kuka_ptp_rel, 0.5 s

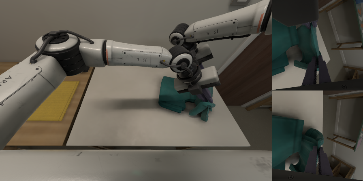R joints 112 22 -133 83 -78 105 64, 455 -337 938, -28 -66 -70, -16 -68 71, 6. L joints 89 -8 -96 81 -78 40 -113, 347 -304 938, -12 -70 -70, -23 -67 71, 7. Torso joints 331. Base. Head 0 54. Camera 143 0 1290, 58 0 -81, 0 -100 0

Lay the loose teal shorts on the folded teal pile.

R: PTP_REL {A1 -2.14, A2 -4.37, A3 1.85, A4 -4.70, A5 1.45, A6 0.66, A7 0.40}
R: GRIP(4.4)
L: PTP_REL {A1 -0.02, A2 4.55, A3 0.18, A4 3.21, A5 0.61, A6 1.50, A7 -1.77}
L: GRIP(5.8)
